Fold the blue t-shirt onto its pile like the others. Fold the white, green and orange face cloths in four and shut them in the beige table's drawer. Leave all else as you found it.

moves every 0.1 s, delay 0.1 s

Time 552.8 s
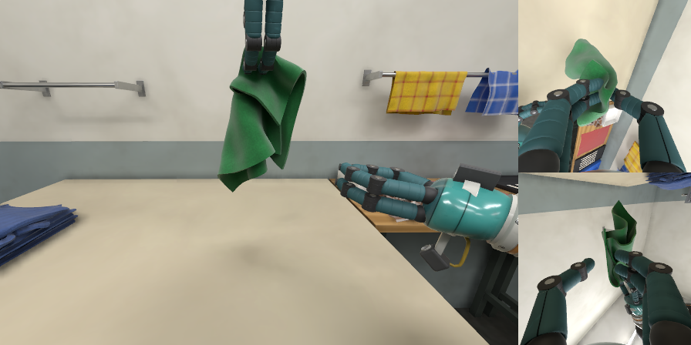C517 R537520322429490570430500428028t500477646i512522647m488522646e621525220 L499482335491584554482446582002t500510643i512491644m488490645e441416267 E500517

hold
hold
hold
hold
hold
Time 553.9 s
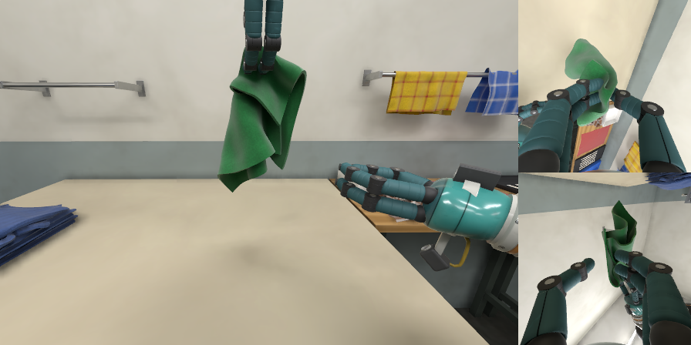C517 R537520322429490570430500428028t500477646i512522647m488522646e622525220 L499482335491584554482446582002t500510643i512491644m488490645e441416267 E500517

R495500504501498502500 L497494499500504500500
R493499506502497503500 L496492498500507500500
R491499506503497504500 L495490498500508500500
R490499507503497504500 L495489498500509500500
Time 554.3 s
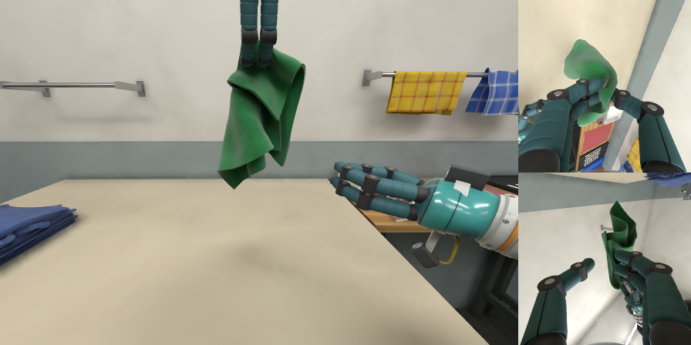C517 R535520323427486567432499426028t500477646i512522647m488522646e619527222 L498480335494584554487446583002t500510643i512491644m488490645e438415266 E500517

R490499507503496504500 L496489497500510500500
R490499507503496505500 L496489497500510500500
R491500507503496505500 L495489498500510500500
R491499508503496504500 L495489497500510500500
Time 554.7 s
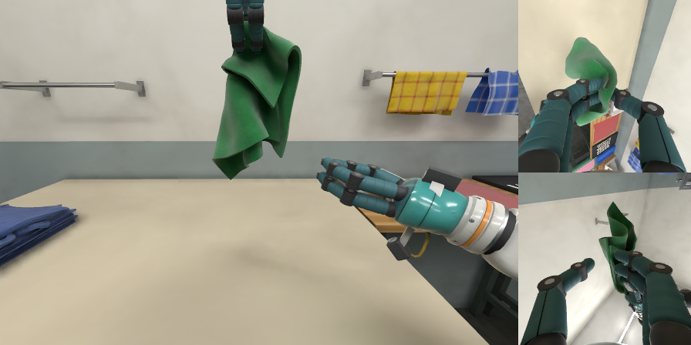C517 R530520326425478562437498423028t500477646i512522647m488522646e613531226 L496475334502584554499446584003t500510643i512491645m488491645e431414265 E500517

R490499508502496504500 L495489497500509500500
R490499507502497505500 L495489498500509500500
R491499507503497505500i500499500 L496489498500510500500
R491499507503496504500 L495489498500510500500
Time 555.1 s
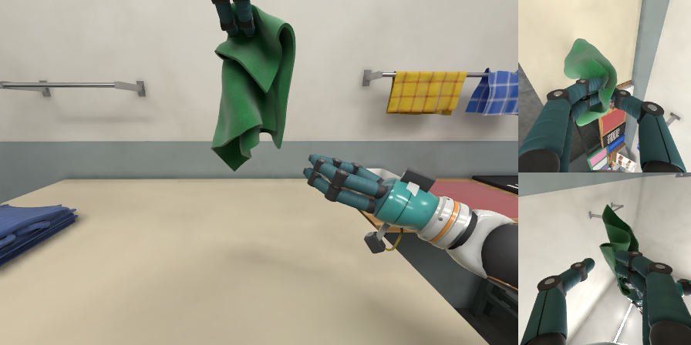C517 R526519330423471557441497419028t500477646i512522647m488522646e607534231 L494470333510584554511446583003t500510643i512491645m488491645e425414263 E500517

R490498507503496504500 L495489497500510500500
R490499507503497505500 L495489497500510500500
R490499508503497505500 L495489498500510500500
R490500508503496504500 L496489498500510500500
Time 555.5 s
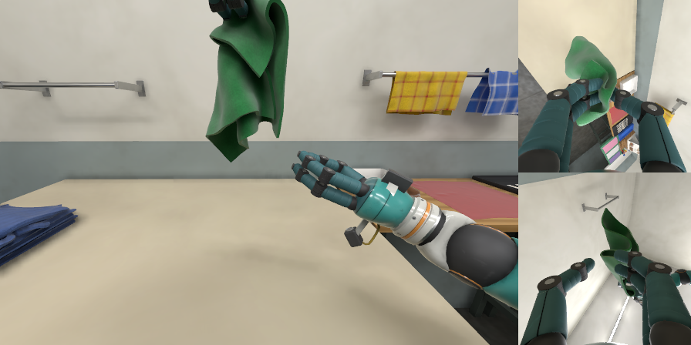C517 R522518333423462551446497416028t500477646i512521646m488522646e600536236 L492465331518584551524446580003t500510643i512490645m488491645e419415262 E500517

R490499507503496504500 L496489498500510500500
R490499507503496504500 L496489498500510500500
R490499507503496505500 L495489498500510500500
R490499507502496505500 L495489498500510499500
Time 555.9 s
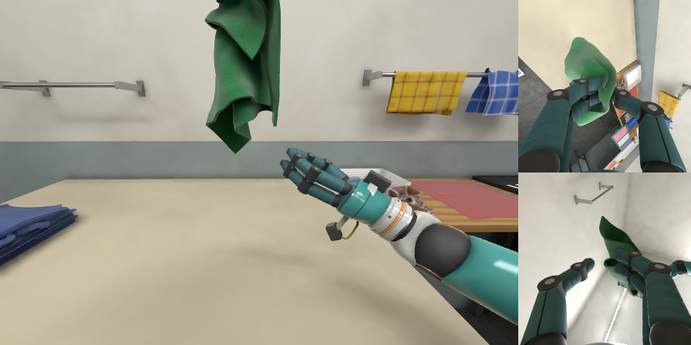C517 R517518336422455544452498413028t500477646i512521646m488522646e593537242 L491460330525584548536446576003t500510643i512490645m488491645e414417261 E500517

R490500508502497504500t500501499 L495489498500509500500
R490499508503497504500t500501500m500499500 L495489497500509500500
R491499507503496505500 L496489497500510500500e495500497
R491499507503496505500 L495489498500510500500
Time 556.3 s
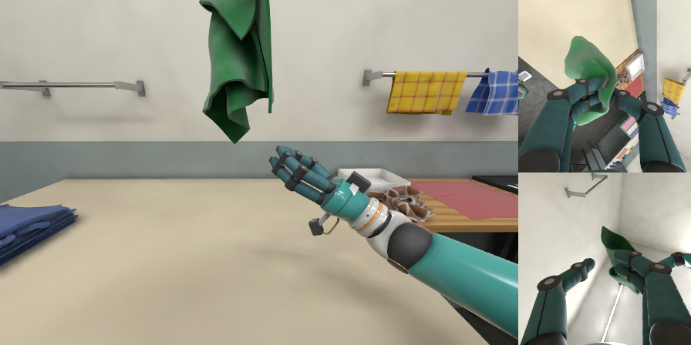C517 R513517339423448538457498410027t500478645i512521646m488522646e585536248 L489455329532584544546446570002t500510643i512490645m488491645e410418260 E500517

R490499507503497504500 L495488498501510500500
R491500506502497503500 L496491499500508500500
R493499505501497503500 L498493499500506500500
R495499504501498502500 L499495499500505500500
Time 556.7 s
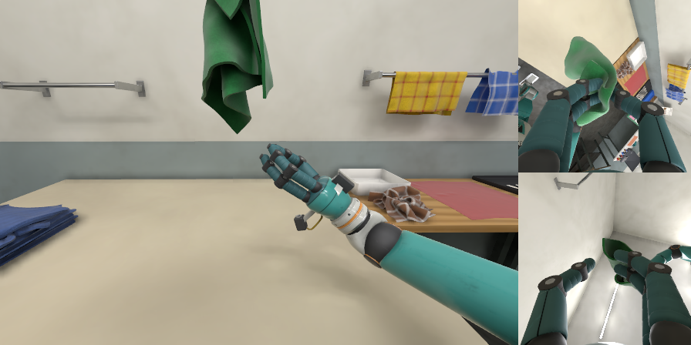C517 R509517342425442531462500408026t500478646i512521646m488521646e576533255 L487451328538584539556446563002t500510643i512490645m488491645e408419260 E500517

R497499502501499501500 L499496499500504500500
R499500501
hold
hold
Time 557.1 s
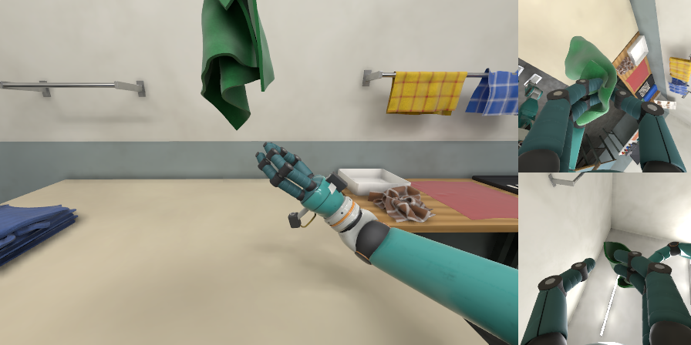C517 R507517343426440529464500407026t500478646i512521646m488521646e573532258 L486449328540584537559446560002t500510643i512490645m488491645e408420260 E500517

hold
hold
R500500500
hold
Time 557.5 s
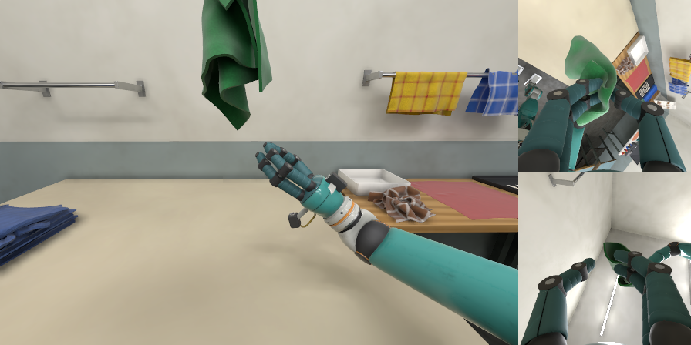C517 R507517343426440529464500407026t500478646i512521646m488521646e573532258 L486449328540584537559446560002t500510643i512490645m488491645e408420260 E500517

hold
hold
hold
hold
hold
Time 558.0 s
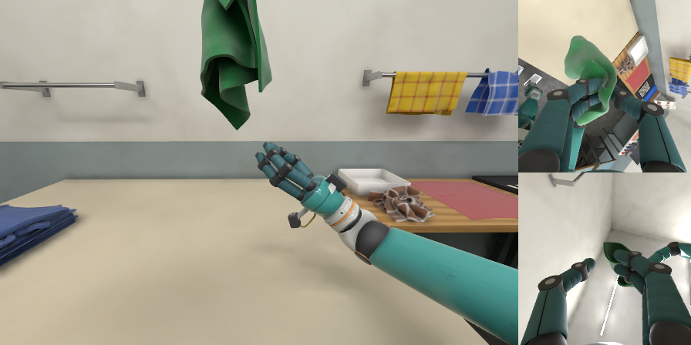C517 R507517343426440529464500407026t500478646i512521646m488521646e573532258 L486449328540584537559446560002t500510643i512490645m488491645e408420260 E500517

hold
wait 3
R498498501501500501500
R495496502501499503500t500501499
R493494503501499504500t500501500i500499500m500499500 L499500500
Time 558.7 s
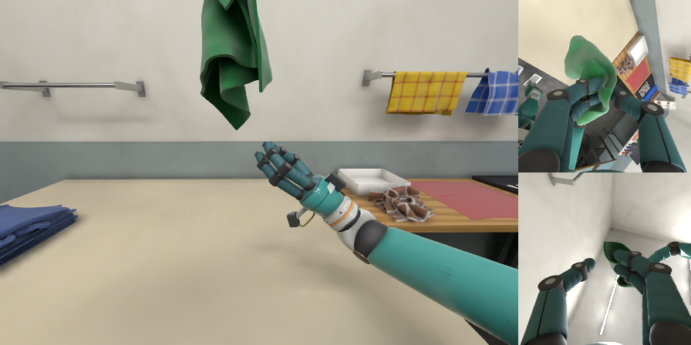C517 R507516343426439528464500407026t500478646i512521646m488521646e572531258 L486449328540584537559446560002t500510643i512490645m488491645e408420260 E500517

R491492503501499504500i500501500m500501500
R490491503502498504500t500504499i500498499m500498499
R490491504502498505500t500501500i500498500m500498500
R490491504501498505500t500503499
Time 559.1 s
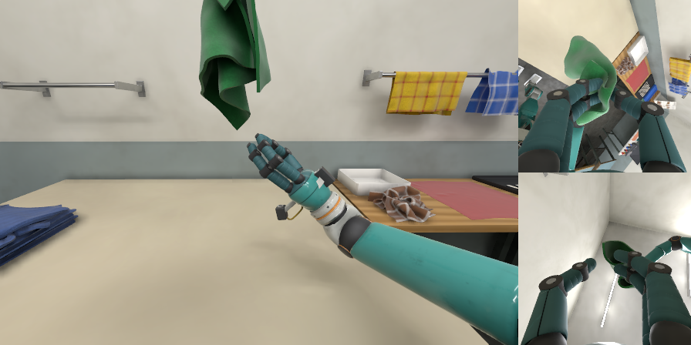C517 R503512345430433525466500406023t500480645i512521646m488521646e566529261 L486449328540584537559446560002t500510643i512490645m488491645e408420260 E500517

R491491504501499504500t500499501m500499501
R491491503501499503500t500503500i500499500m500499500
R491491503501499503500t500499500
R490491503t500499500
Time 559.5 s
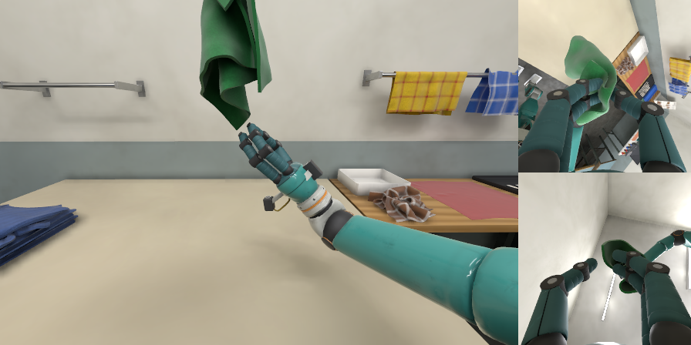C517 R499508346433429522468500405020t500481645i512519646m488519646e559524265 L486449328540584537559446560002t500510643i512490645m488491645e408420260 E500517

R491491503
R491490503
R491490503m500501500
R493492502m500500501
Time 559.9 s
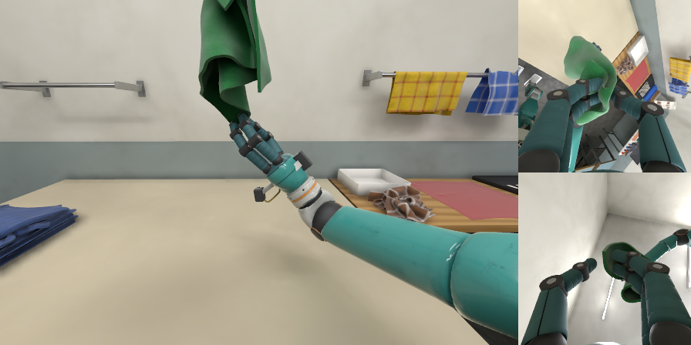C517 R495504347434428522468500405022t500480645i512519646m488519646e556522267 L486449328540584537559446560002t500510643i512490645m488491645e408420260 E500517

R495494502
R496496502
R497497501
hold
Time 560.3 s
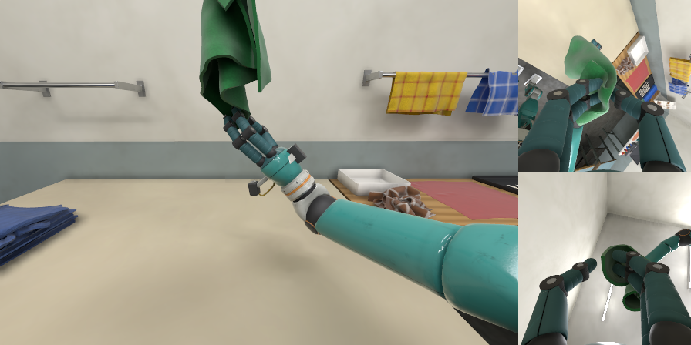C517 R493502348434428522468500405022t500480645i512519646m488519647e555521268 L486449328540584537559446560002t500510643i512490645m488491645e408420260 E500517

hold
R500500500
hold
Rt500502500i500497500m500498499
Rt500504499m500496499
Rt500502500i500498500m500498500
Rt500505499i500497499m500496499
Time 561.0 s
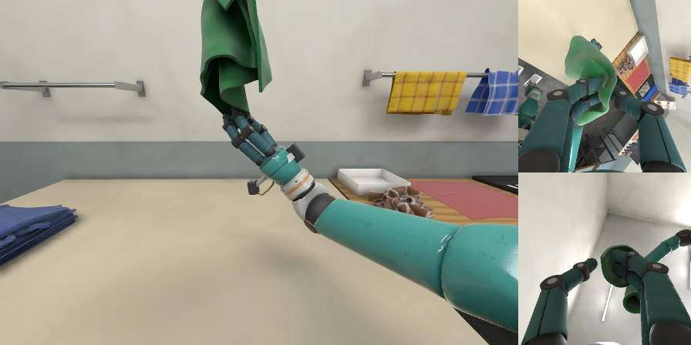C517 R492501348434428522468500405019t500482645i512517646m488517646e555521268 L486449328540584537559446560002t500510643i512490645m488491645e408420260 E500517

Rt500502500i500498500m500498500
R500500501t500504499i500496499m500496499
Rt500500501i500499501m500499501
Rt500504499i500498499m500497499
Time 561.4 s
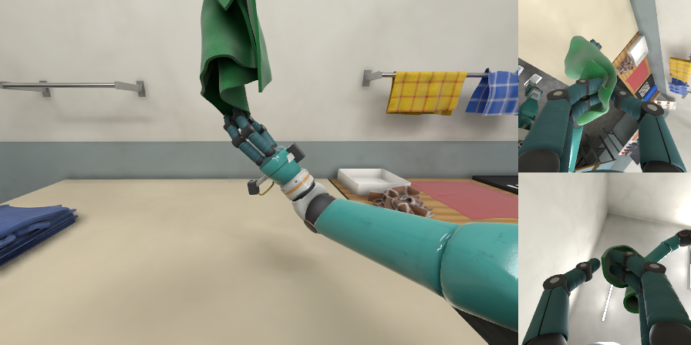C517 R493501348434428522468500405011t500486645i512514646m488514646e554521268 L486449328540584537559446560002t500510643i512490645m488491645e408420260 E500517

Rt500498501i500501501m500501501
Rt500504499i500497499m500497499
R500499500t500500501i500499501m500499501
Rt500504499i500498499m500497499
Rt500499501i500500501m500500501
Rt500501500i500498500m500498500
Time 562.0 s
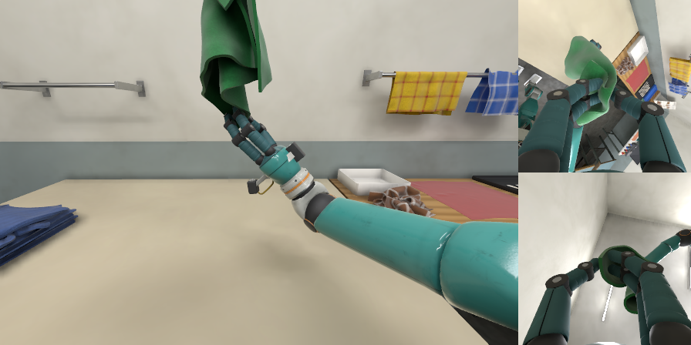C517 R492501348434428522468500405006t500488645i512512646m488511646e554521268 L486449328540584537559446560002t500510643i512490645m488491645e408420260 E500517

Rt500504499i500497499m500496499
Rt500512495i500491496m500491496
Rt500514493i500489495m500489495
Rt500513493i500489496m500489495
Rt500520488i500484493m500483492
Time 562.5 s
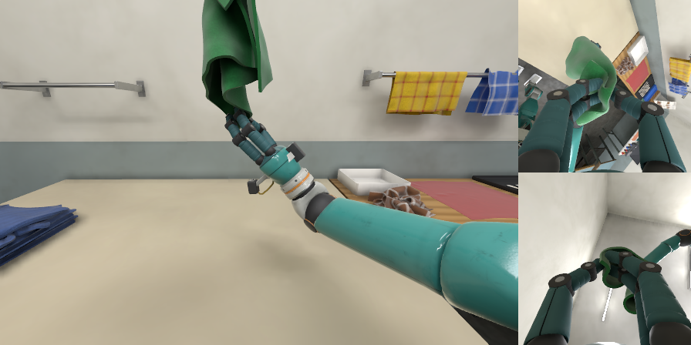C517 R493501348434428522468500405000t500493643i512508645m488508645e554521268 L486449328540584537559446560002t500510643i512490645m488491645e408420260 E500517

Rt500522487i500482492m500481491
Rt500523486i500483491
Ri500483491
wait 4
R501499500500500497500 L496501500
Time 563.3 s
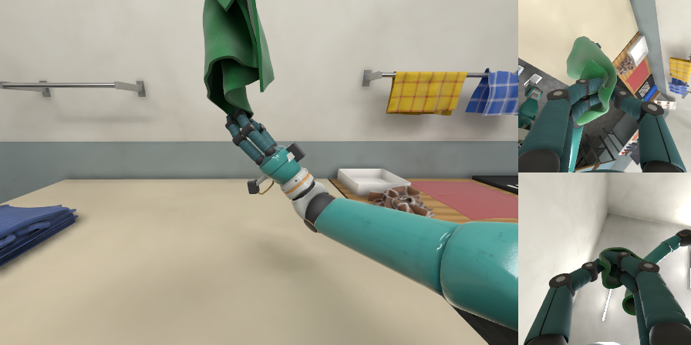C517 R493501348434428522468500405000t500494643i512506644m488507645e554521268 L486449328540584537559446560002t500510643i512490645m488491645e408420260 E500517

R503497499499499494500 L492503500499500499500
R505495498497498492500 L487505500497499498500
R507494496497498490500 L484507500496499497500
R507494496497498488500 L483508500497499497500
